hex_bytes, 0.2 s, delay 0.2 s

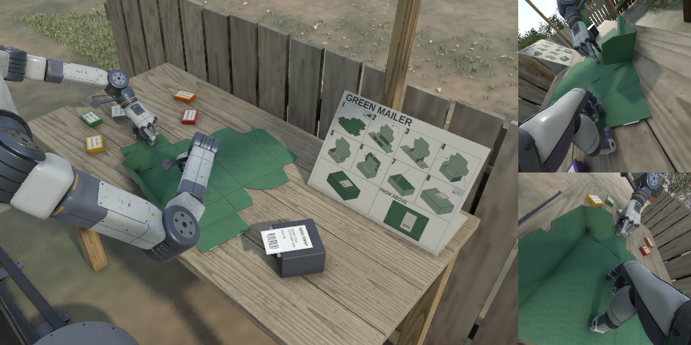R -214 941 1083, 1 100 2, -53 -1 85, 59, tips 13 -6 123, 12 93 124, 6 44 73, -10 41 65, -21 39 59. L -390 958 1308, 9 99 -7, -76 12 64, 18, tips 17 -24 106, 17 -70 107, 6 -43 75, -10 -40 66, -21 -39 59. Base. Camera 956, 0 64 77, 100 1 0

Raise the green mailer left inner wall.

8008008008008008008B980080080080080080080080080080080080080080080080B7CB7EE800800800D07800800800800800800800800800800800800800800800800800800
